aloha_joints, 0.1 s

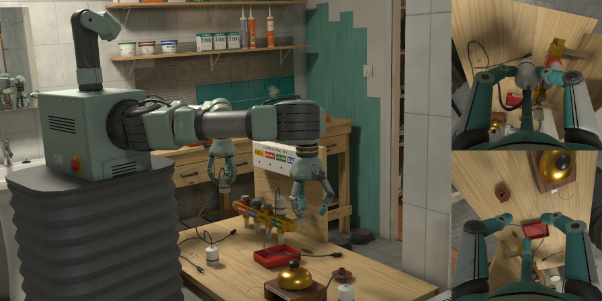R joints 100 70 -108 112 -119 96 72, 421 -393 206, 0 0 -100, -49 87 0, 54, tips 0 -35 147, 30 17 146, -30 17 147. L joints 84 19 -88 88 -132 110 63, 523 57 193, 0 0 -100, 87 49 0, 32, tips 0 24 145, 21 -13 146, -21 -11 145. Torso joints 449. Base. Camera -637 -1254 662, 65 73 -20, 74 -67 -6
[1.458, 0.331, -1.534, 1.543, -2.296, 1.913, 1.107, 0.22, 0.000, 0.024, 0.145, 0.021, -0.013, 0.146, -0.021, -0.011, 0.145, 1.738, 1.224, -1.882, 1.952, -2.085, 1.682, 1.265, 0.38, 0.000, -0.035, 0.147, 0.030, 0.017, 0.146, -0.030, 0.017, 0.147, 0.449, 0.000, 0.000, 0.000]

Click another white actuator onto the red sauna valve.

[1.482, 0.197, -1.553, 1.188, -2.252, 1.867, 0.910, 0.12, 0.000, -0.011, 0.122, -0.021, 0.012, 0.106, 0.021, 0.012, 0.107, 1.761, 1.395, -1.918, 1.886, -2.100, 1.682, 0.870, 0.38, 0.000, -0.035, 0.147, 0.030, 0.017, 0.146, -0.030, 0.017, 0.147, 0.449, 0.000, 0.000, 0.000]
